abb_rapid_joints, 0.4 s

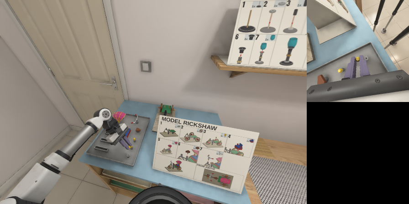R joints -100 81 91 112 64 96 94, 531 199 76, -18 -54 -82, -95 32 0, 11. Torso joints 662. Base. Head 9 38. Camera 255 13 626, 78 12 -62, 16 -99 0
MoveAbsJ [-100.1,81.4,90.5,111.8,63.6,96.4,94.1], vmax, fine, tool0;
g_MoveTo 11.2;
Set_torso [661.6];
Set_base [0.0,0.0,0.0];
Set_head [8.9,38.0];

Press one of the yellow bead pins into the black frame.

MoveAbsJ [-85.9,82.6,87.1,100.9,61.7,92.2,85.2], vmax, fine, tool0;
g_MoveTo 0.3;
Set_base [-0.1,-0.1,0.0];
